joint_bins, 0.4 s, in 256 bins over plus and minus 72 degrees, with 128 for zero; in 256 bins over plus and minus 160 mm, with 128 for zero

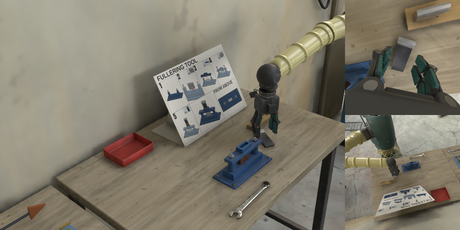R joints 120 40 64 114 -71 -76 -70, 658 -108 52, 0 1 -100, -69 -73 -1, 61. Torso joints 456. Base. Camera 223 1330 988, 44 -74 -50, -87 -48 -5

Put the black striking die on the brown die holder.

125 128 126 129 124 131 130 138 127 128 128 128
